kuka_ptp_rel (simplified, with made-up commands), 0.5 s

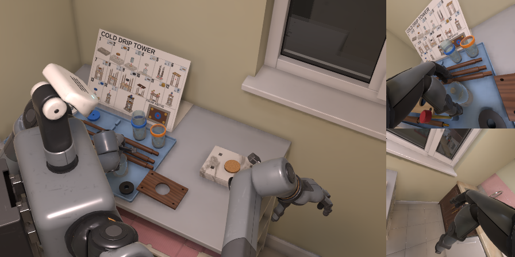R joints 79 94 -65 133 75 -69 64, 542 -224 1279, 0 0 -100, 100 0 0, 96, tips 17 -13 122, 29 106 123, 6 107 125, -18 107 121. L joints -41 13 -2 120 -23 -65 73, 281 438 874, 0 0 -100, -41 -91 0, 72, tips 16 -3 124, 28 -91 125, 6 -91 125, -13 -41 67. Torso joints 809. Base. Camera -14 -780 2315, 30 62 -72, 91 -40 3

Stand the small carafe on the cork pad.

L: PTP_REL {A1 0.91, A2 -0.49, A3 -0.16, A4 -3.39, A5 -0.50, A6 2.26, A7 0.95}
L: GRIP(72.0)
